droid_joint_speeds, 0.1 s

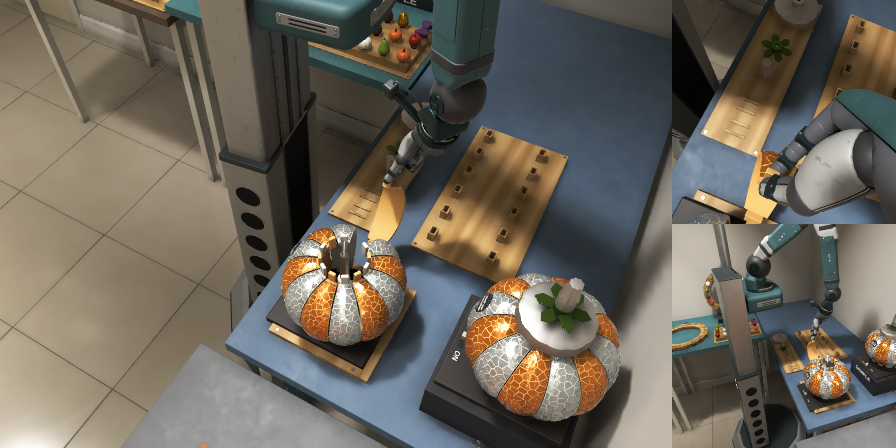R joints 38 43 129 26 -104, 247 -191 217, -44 -40 -81, 18 84 -51, 0, tips 16 40 124, 16 56 126, 7 45 63. Torso joints 935. Base. Camera 419 -863 978, -23 56 -79, 92 38 0

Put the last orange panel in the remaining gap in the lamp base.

[0.03, 0.05, -0.04, -0.02, 0.02, 1.00, -0.011, 0.007, -0.004, 0.000, 0.000, 0.000, 0.000, 0.000, 0.000, 0.000, 0.000, 0.000, 0.00]
